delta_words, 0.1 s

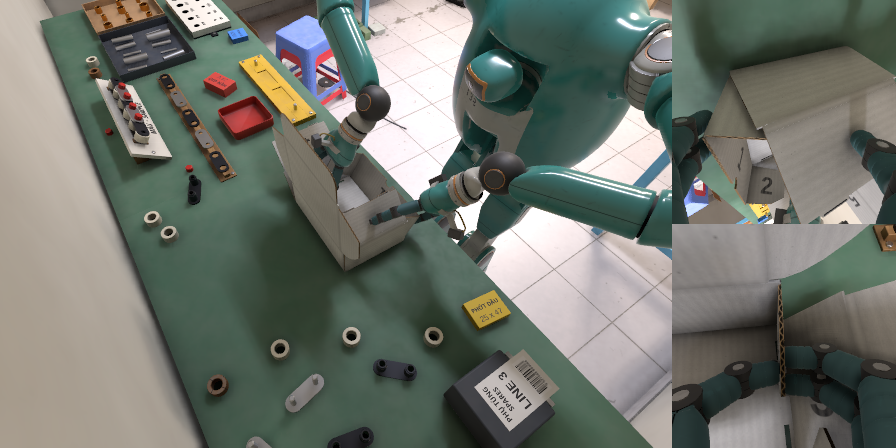R -57 709 617, -55 81 -20, -44 -9 89, 0, tips 0 -10 130, 12 6 130, -12 5 131. L 125 666 484, -62 76 18, -74 -49 -47, 111, tips 0 64 145, 12 -64 147, -12 -64 146. Base. Camera 751, 0 82 57, 100 1 0

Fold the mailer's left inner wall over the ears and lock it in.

R down 6 tipaway 1t500518484i500487494m500485489 L left 5 away 2 tipaway 0 open 1t500500500i500500500m500500500 B500500500
